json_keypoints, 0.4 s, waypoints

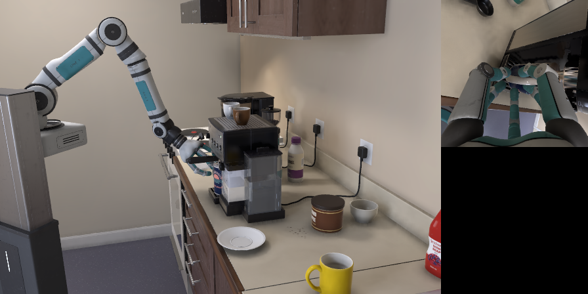R 440 -483 1014, 23 -73 -64, -90 -40 14, 34, tips 0 -25 146, 24 -8 146, 14 21 147, -15 20 147, -24 -8 146. Camera -913 -1355 1575, 82 50 -28, 52 -86 -3
{"arm": {"points": [412.7, -395.2, 1090.9, 464.2, -472.3, 1010.1, 415.5, -494.1, 1017.9], "thumb": [0.0, -24.5, 146.3], "index": [23.6, -7.8, 146.4], "middle": [14.4, 20.8, 146.7], "ring": [-14.9, 20.1, 146.5], "little": [-23.6, -7.8, 146.4]}}

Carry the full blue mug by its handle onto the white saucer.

{"arm": {"points": [414.6, -403.4, 1084.8, 466.2, -479.7, 1003.3, 417.7, -502.0, 1011.3], "thumb": [0.0, -25.5, 147.2], "index": [24.2, -7.9, 146.9], "middle": [15.0, 20.0, 146.0], "ring": [-15.2, 20.3, 146.7], "little": [-24.2, -7.9, 146.9]}}
